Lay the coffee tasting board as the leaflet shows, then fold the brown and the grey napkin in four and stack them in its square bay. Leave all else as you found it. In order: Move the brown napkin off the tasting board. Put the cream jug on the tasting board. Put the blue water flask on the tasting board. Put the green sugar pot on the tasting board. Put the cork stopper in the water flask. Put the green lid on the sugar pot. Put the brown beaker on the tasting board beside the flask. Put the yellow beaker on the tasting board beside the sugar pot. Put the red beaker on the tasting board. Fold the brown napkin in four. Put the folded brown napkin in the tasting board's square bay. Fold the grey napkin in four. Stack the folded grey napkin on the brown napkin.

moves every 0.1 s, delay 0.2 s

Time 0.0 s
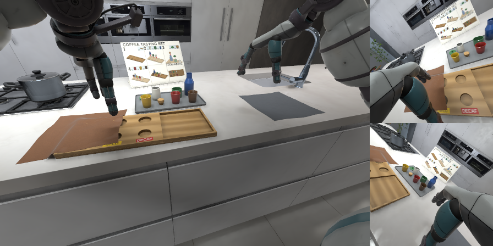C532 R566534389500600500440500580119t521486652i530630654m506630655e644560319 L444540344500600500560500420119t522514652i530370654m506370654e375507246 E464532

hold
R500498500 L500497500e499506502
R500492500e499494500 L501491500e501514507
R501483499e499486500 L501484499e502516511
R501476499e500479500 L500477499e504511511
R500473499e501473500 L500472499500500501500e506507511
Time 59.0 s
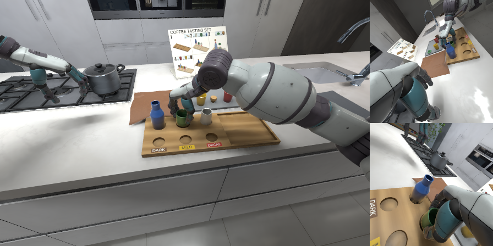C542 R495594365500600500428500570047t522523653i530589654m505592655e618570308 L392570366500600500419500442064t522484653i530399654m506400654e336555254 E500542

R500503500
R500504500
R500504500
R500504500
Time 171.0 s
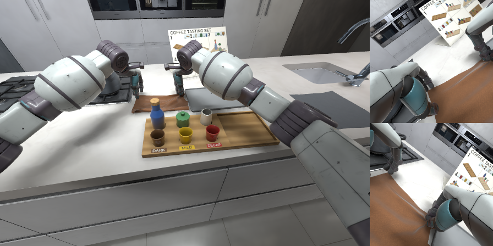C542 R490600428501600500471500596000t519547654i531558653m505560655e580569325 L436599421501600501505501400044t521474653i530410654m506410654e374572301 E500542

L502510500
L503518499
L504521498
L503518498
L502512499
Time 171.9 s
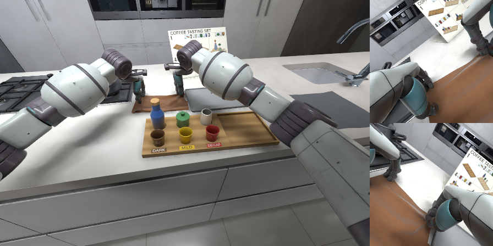C542 R490599428501600500471500596000t519547654i531558653m505560655e580570325 L438606420500600500505500400043t520473653i530410654m506410654e375576301 E500542

Lt502501501i500500501
L500506500500500501500t502502501
L500505500m500500501
hold
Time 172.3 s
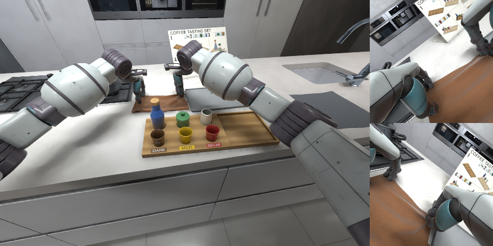C542 R490600428501600500471500596000t519547654i531558653m505560655e580570325 L438606420501600500505500400043t520474653i530410654m506410654e375576301 E500542

L500506501499500500500t502502500
Li500499500
L500506500
Lt500498500i500503500m500503500
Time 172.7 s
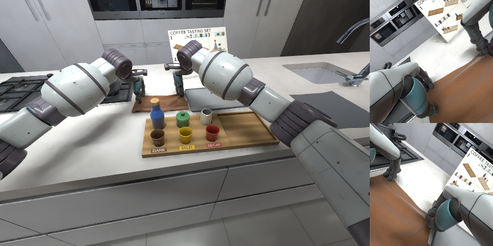C542 R490600428501600500471500596000t519547654i531558653m505560655e580570325 L438605420500600500505500400043t521474653i530411655m506410655e375576301 E500542

Lt500495500i500506500m500506500
L500505500
Lt500495500i500506500m500506500
Lt500495500i500506500m500506500
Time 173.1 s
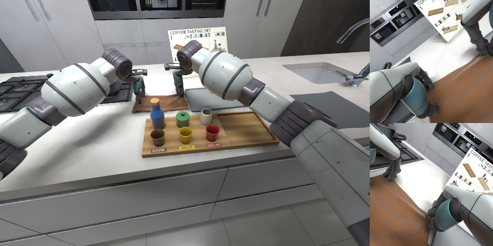C542 R490600428501600500471500596000t519547654i531558653m505560655e580570325 L438605420500600500505500400041t522474653i530413655m506413655e375576301 E500542

Li500506500m500506500
Lt500495500i500506500m500506500
Lt500495500i500506500m500506500
Lt500495500i500506500m500506500
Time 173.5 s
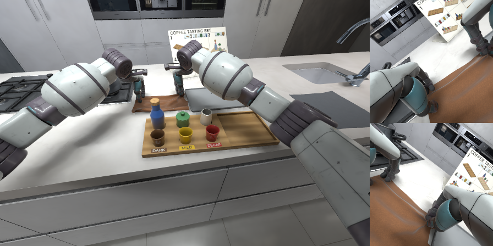C542 R490600428501600500471500596000t519547654i531558653m505560655e580570325 L438605420500600500505500400028t522469653i530420655m506420655e375576301 E500542

Lt500495500i500506500m500506500
Lt500494500i500506500m500506500
Lt500494500i500506500m500506500
Lt500494500i500506500m500506500
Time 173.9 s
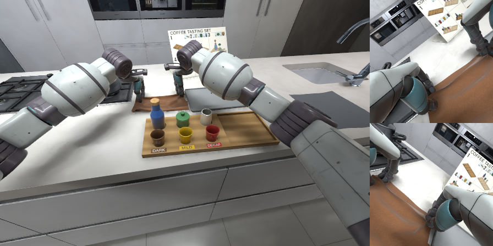C542 R490600428501600500471500596000t519547654i531558653m505560655e580569325 L438605420500600499505499400016t522464654i530427655m506428655e375576301 E500542

Lt500494500i500506500m500506500
Lt500494499i500507499m500506499
Lt500493500
Lt500494500m500503500
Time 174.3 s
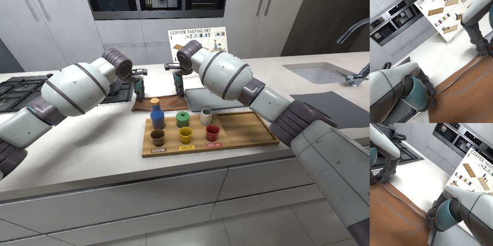C542 R490600428501600500471500596000t519547654i531558653m505560655e580570325 L438605420500600499505499400002t522457654i530434655m506435655e375576301 E500542

Lt500492498i500506498m500503499
L499505501t502480493i499514495m501507497
Lt503470488i498521491m501510495
Lt503468487i498521490m501510494
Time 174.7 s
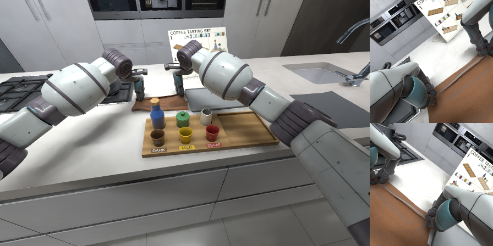C542 R490600428501600500471500596000t519547654i531558653m505560655e580570325 L438605420500600499505499400000t521455654i530436655m505438655e375576301 E500542

Li498520491m501509495
hold
hold
hold
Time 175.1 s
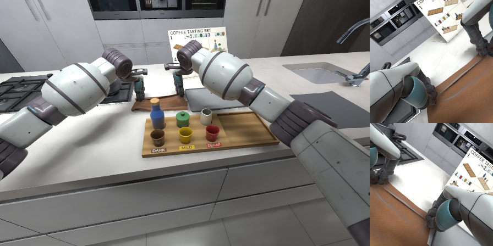C542 R490600428501600500471500596000t519547654i531558653m505560655e580570325 L438605420500600499505499400000t520453654i530441654m505440654e375576301 E500542

hold
R500500501 L499503500
R500494502 L499492500
R499486503500499501500 L498479499500499500500
R499477503 L498465500
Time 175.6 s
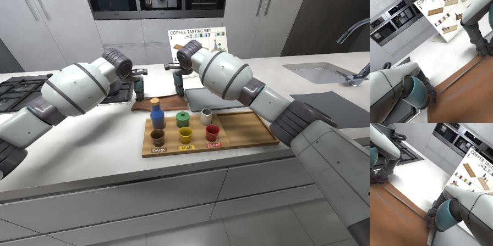C542 R490599428501600500471500596000t519547654i531558653m505560655e580569325 L438605420500600499505499400000t520453653i529440654m506439654e375575301 E500542

R499470503e498482505 L498458500501500500500t505471488
R498461503e495476507 L499453501
R498455504e493473507 L498452503
R498452505 L497451505
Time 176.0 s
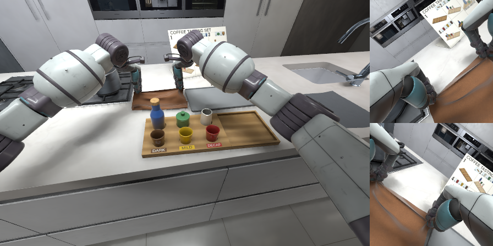C542 R490589429500600500470499596000t519547654i531558653m505560655e579565326 L437591420500600500505500400000t520453653i529440654m506439655e375571302 E500542

R498452507 L497453506
R497454509 L497454508e508473512
R497456510 L497455511
R497458512 L496458512
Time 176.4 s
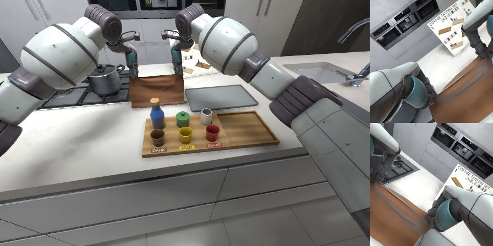C542 R489570431499600500470500596000t519547654i531558653m505560655e575554329 L436571422500600500505500400000t520453653i529440654m506439655e377562306 E500542

R497461514 L496460514
R497462516 L496462516
R497463516e477466503 L497463517
R497467515 L497468515
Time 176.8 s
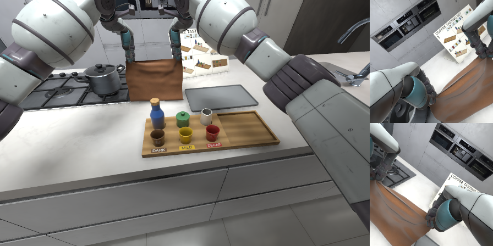C542 R488553436500600500470500595000t519547654i531558653m505560655e567543331 L435554427500600499505499400000t520453653i529440654m506439655e382552311 E500542

R498474512 L497474512
R499486507 L498485507
R499495503
hold
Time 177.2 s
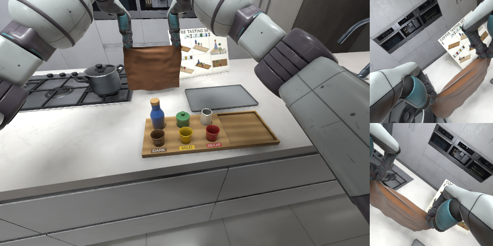C542 R486541442500600500470500595000t519547654i531558653m505560655e558531332 L434542433500600499505499400000t520453653i529440654m506439655e388543316 E500542

hold
hold
hold
hold
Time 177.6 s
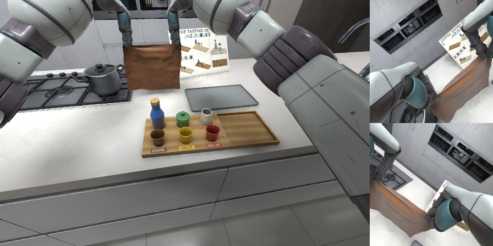C542 R486541442500600500470500596000t519547654i531558653m505560655e557529331 L434542433500600500505500400000t520453653i529440654m506439655e389541316 E500542

hold
hold
hold
hold
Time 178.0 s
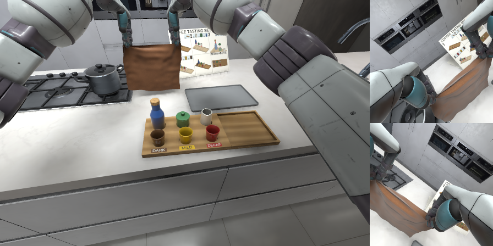C542 R486541442500600500470500596000t519547654i531558653m505560655e557530331 L434542433500600500505500400000t520453653i529440654m506439655e389542316 E500542

hold
hold
hold
hold
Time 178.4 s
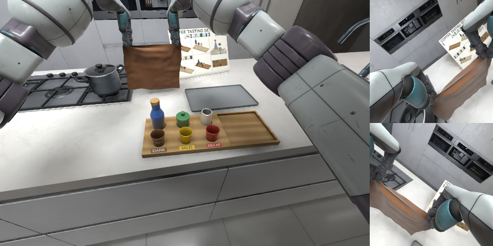C542 R486541442500600500470500596000t519547654i531558653m505560655e557530331 L434542433500600500505500400000t520453653i529440654m506439655e389542316 E500542

hold
hold
hold
hold
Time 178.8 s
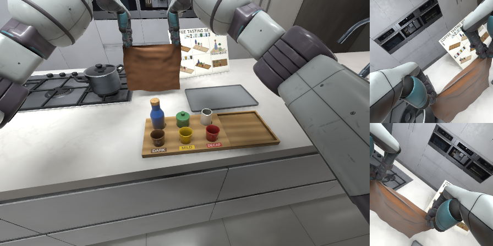C542 R486541442500600500470500596000t519547654i531558653m505560655e557530331 L434542433500600500505500400000t520453653i529440654m506439655e389542316 E500542

hold
hold
hold
hold
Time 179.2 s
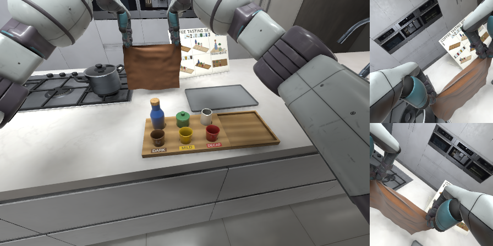C542 R486541442500600500470500596000t519547654i531558653m505560655e557530331 L434542433500600500505500400000t520453653i529440654m506439655e389542316 E500542

hold
hold
hold
hold
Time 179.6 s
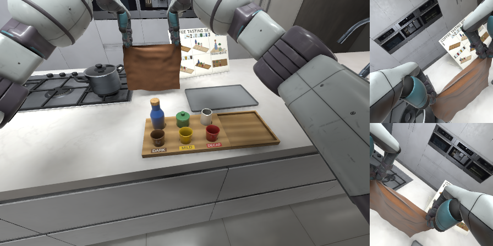C542 R486541442500600500470500596000t519547654i531558653m505560655e557530331 L434542433500600500505500400000t520453653i529440654m506439655e389542316 E500542

hold
hold
hold
hold
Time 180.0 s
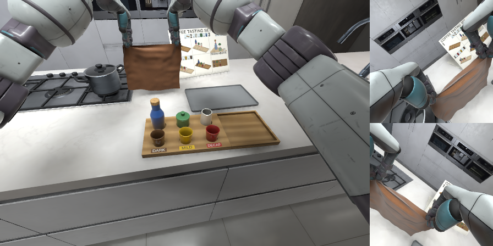C542 R486541442500600500470500596000t519547654i531558653m505560655e557530331 L434542433500600500505500400000t520453653i529440654m506439655e389542316 E500542

hold
hold
hold
hold
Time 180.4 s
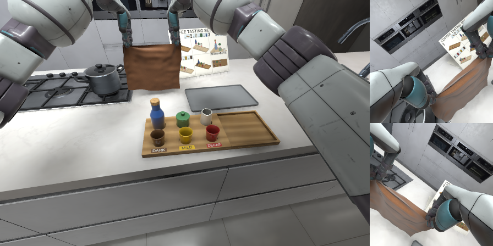C542 R486541442500600500470500596000t519547654i531558653m505560655e557530331 L434542433500600500505500400000t520453653i529440654m506439655e389542316 E500542

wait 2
R500505501 L500512500
R500511500500501500500 L500524499500499501500e493511496
R501520494 L501533494
R502526486 L502533487
R503530479 L504533479
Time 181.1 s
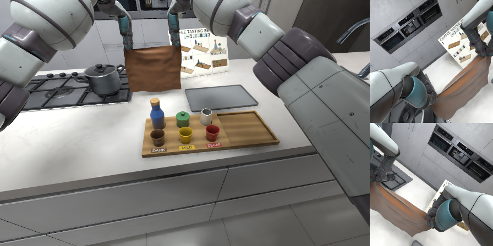C542 R486543442500600500471500596000t519547654i531558653m505560655e557531332 L434546433500600500505500400000t520453653i529440654m506439655e388544316 E500542

R505530476 L504531475
R505530473e529526496 L505529473
R504530472e529524494 L505530473
R504529471 L505528472
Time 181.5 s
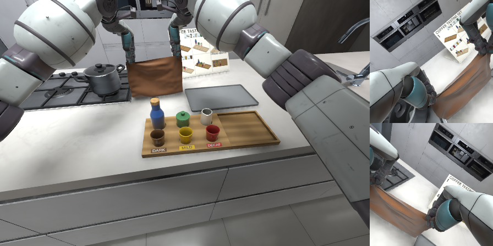C542 R487554435500600501471499596000t519547654i531558653m505560655e568542331 L435559425499600500506501400000t520453653i529440654m506439655e381553310 E500542

R505527470 L505527471
R506526468 L504525470e481514482
R505525467 L505525470e482512482
R505524467 L505523469
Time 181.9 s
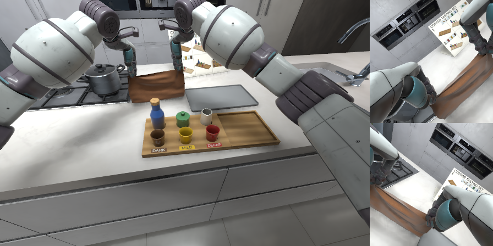C542 R489565423500600501471499596000t519547654i531558653m505560655e580552328 L437571414499600501506501400000t520453653i529440654m506439655e374562304 E500542

R505523468 L505523469
R506525467 L505523469
R505525467e521516489 L505523470
R505524467 L506523470
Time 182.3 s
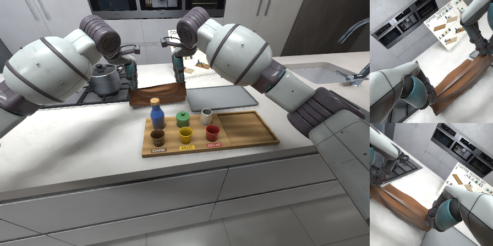C542 R492575410500600501471499596000t519547654i531558653m505560655e590561324 L439580402499600501506501400000t520453653i529440654m506439655e367567296 E500542

R505523468 L505522470
R505520472 L505520473
R504516477 L503516478
R502509487 L503509488
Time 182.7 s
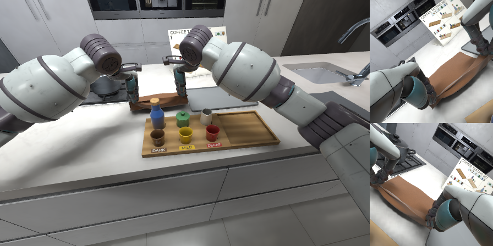C542 R494586396500600501471499596000t519547654i531558653m505560655e600570318 L442591388499600501506501400000t520453653i529440654m506439655e360573287 E500542

R501505495 L501504496
L500500500
hold
hold
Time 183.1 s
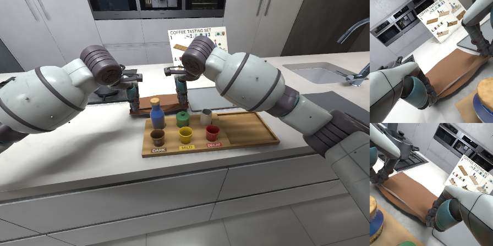C542 R495589391500600501471499596000t519547654i531558653m505560655e602572316 L443594384499600501506501400000t520453653i529440654m506439655e359574286 E500542

hold
hold
R499499502 L499500502
R497497510499500500500 L497498507500501499500e499495501
R494495520 L495495514
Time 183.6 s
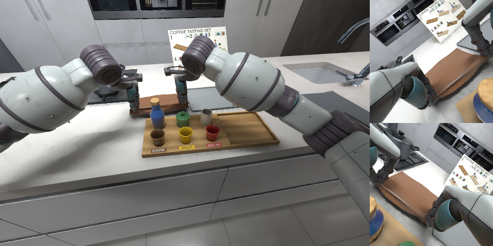C542 R495589391500600500471500596000t519547654i531558653m505560655e602572316 L442594384499600500506500400000t520453653i529440654m506439655e359574286 E500542

R492495527 L494495519500501499500
R492498530e483491510 L494498521
R493501531 L494500521
R493504531 L494502520
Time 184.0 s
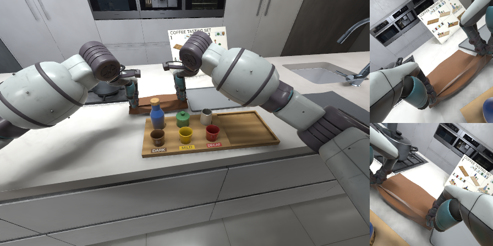C542 R493588398500600499471501596000t519547654i531558653m505560655e597570319 L441592388500600500505500400000t520453653i529440654m506439655e360573287 E500542

R493508530 L494505519
R493511529 L494507519
R494513526 L495508518
R495516523 L496509516
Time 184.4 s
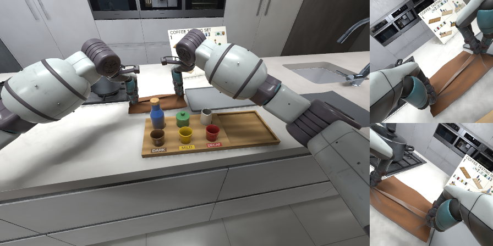C542 R490589411500600498471501596000t519547654i531558653m505560655e587567323 L438594397500600499505499400000t520453653i529440654m506439655e363573291 E500542

R496518520 L496511514
R497519517 L496512513
R497519514e492503501 L497513510e502501501
R498517510 L498512508
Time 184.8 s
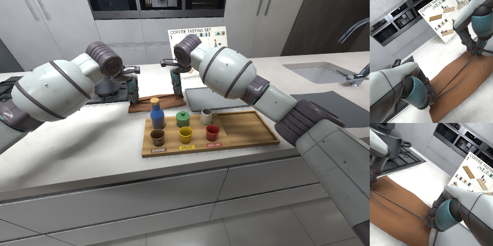C542 R487596421500600499471501596000t519547654i531558653m505560655e581569324 L436598404500600499505499400000t520453653i529440654m506439655e366575292 E500542

R499510506 L499507504
R500505502
hold
hold
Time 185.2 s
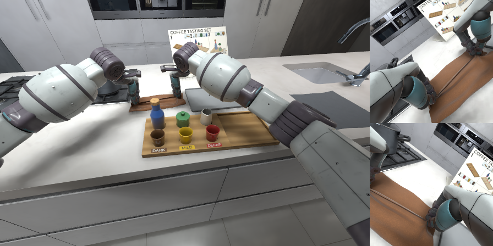C542 R487601424500600499471501596000t519547654i531558653m505560655e579570325 L436602407500600500505500400000t520452653i529440654m506439655e366575292 E500542

hold
hold
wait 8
R500501500 L500503500
R500504500 L500507500
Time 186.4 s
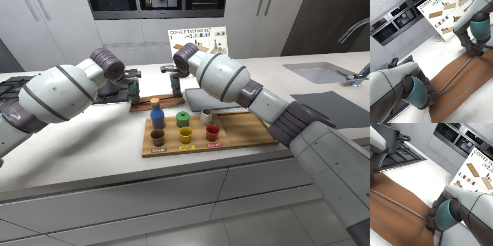C542 R486601424500600499471500596000t519547654i531558653m505560655e579570325 L436602407500600500505500400000t520452653i529440654m506439655e366575292 E500542

L500509500
L500505501
R499500502t505529488i498486493m502492495 L500503502t505473489i500516493m501509495
R499501504t504519493i499497498m501499497 L500502504t503483494i500504498m500502497
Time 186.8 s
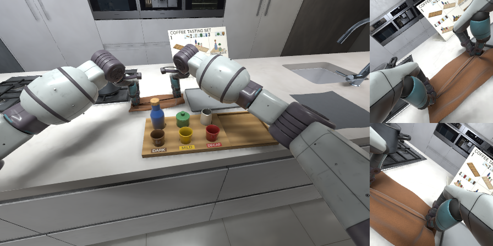C542 R486602424500600499471500596000t519547654i531558653m505560655e579571325 L436603407500600500505500400000t520453653i529440654m506439655e366576292 E500542

R499502506t503508498i500506502m500503499 L500503505t502493498i501495501m500497499
R499502505t503499500i501510501m500508500 L499502505t503502500i503490501m500491500
R499501504t503501500i500506500m500504500 L500502504t502501500i502492501m501495500
R499500503t503496500i500508499m500507500 L500500503t502505501i501490501m500493501
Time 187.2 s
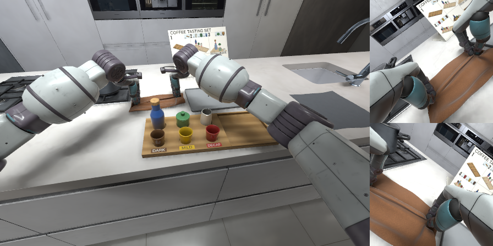C542 R486603426500600499471501596000t520549653i530565656m506565654e578571325 L436604408500600500505500400000t520450652i529435655m506435654e367576293 E500542

R499499503t501499500i500503500m500502500 L500499503t500502500i500497499m500498500
R498499503t500496500i500504500m500504500 L499499503t500505500i500497499m500495500
R498500503i500501500 L500500503t500503500i500500499m500498500
R499501502t499494500i500504500m500505500 L500500503t500506500i500496500m500495500
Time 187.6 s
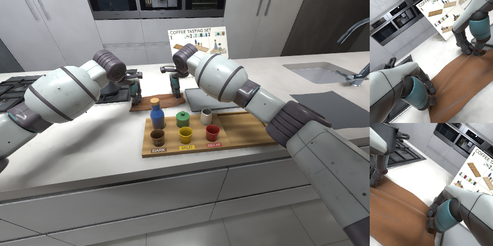C542 R486603427500600499471501596004t522547653i530571655m506570654e577570325 L436604410500600500505500400005t522454653i530428655m506429655e368576294 E500542

R500500502t500492500i500507500m500507500 L500500504t500503500i500498500m500498500
R500500501t500493500m500507500 L500500504t500506500i500495500m500495500
L500500503t500502500i500498500m500498500
L500500503t500505500i500495500m500495500
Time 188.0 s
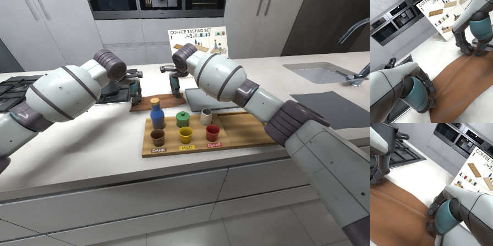C542 R485603428500600499471501596016t521540653i530576655m506576654e576570325 L436604411500600500505500400013t521459653i530425654m506425654e368576294 E500542

L500500503t500502500i500497500m500497500
L500500503t500505500i500494500m500495500
L500500503t500502500i500498500m500498500
L500499503t500505500i500495500m500495500
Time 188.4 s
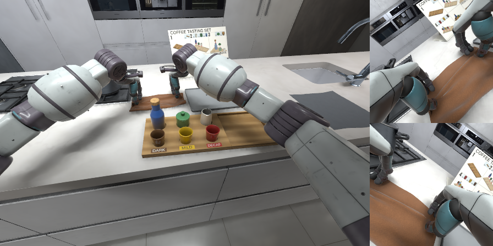C542 R485603428500600499471500596022t521537653i530579655m506579654e576570325 L436604412500600500505500400023t521464653i530420654m506420654e369576295 E500542

R500501500 Lt500507500i500493500m500493500
L500500501t500509500i500492500m500492500
hold
Lm500497500
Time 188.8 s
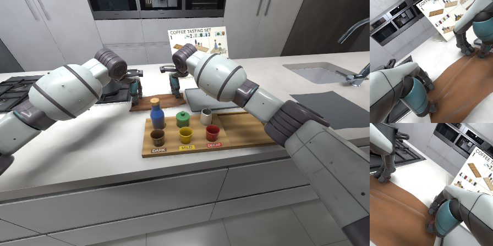C542 R485603428500600499471500596022t521537653i530579655m506579654e576570325 L436604413500600500505500400038t521471653i530412654m506413654e370576296 E500542

hold
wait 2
R500490500t500499500i500501500m500501500 L500490500t500498500i500501500m500502500
R500481499t500496500i500505500m500504500 L500481499t500495500i500504500m500505500
R501477493500499500500 L502477490m500505500
